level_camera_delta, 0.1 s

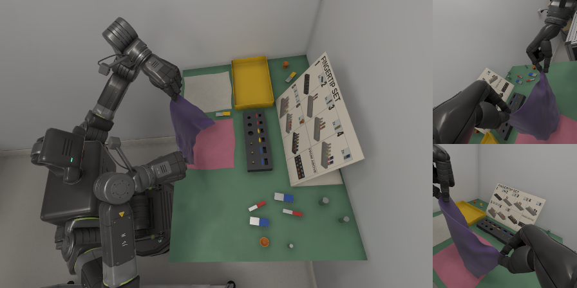R -203 584 251, -2 89 45, 96 -11 26, 0, tips 14 39 125, 17 52 126, 6 45 62, -10 43 56, -22 42 51. L -211 513 432, 17 98 -10, -79 20 58, 0, tips 9 -42 124, 17 -49 125, 6 -45 63, -10 -43 56, -22 -42 51. Base. Camera 846, -13 89 45, 99 14 0

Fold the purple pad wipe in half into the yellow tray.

R501496524496508495500t502516495i502486494m500500500r500500500l500500500 L506504527500494496501t507484495i502513494m500500500r500500500l500500500
